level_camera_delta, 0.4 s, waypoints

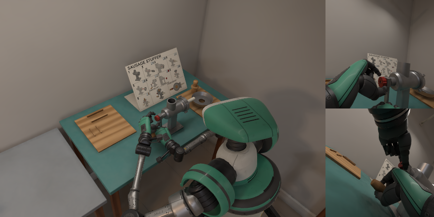R -8 1034 935, -43 61 67, -39 -79 47, 0, tips 16 36 122, 17 49 123, 7 45 63, -10 43 56, -22 42 51. L 4 913 934, 50 37 78, 50 62 -61, 21, tips 17 -22 124, 15 -72 125, 6 -44 64, -10 -43 57, -22 -41 51. Base. Camera 1070, 3 67 74, 100 -4 0

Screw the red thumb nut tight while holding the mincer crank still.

R502499501500500500501t500523490i504483492m500500500r500500500l501499501 L500500501493500495507t498505500i500496500m500500510r500503507l501501504 B500500500
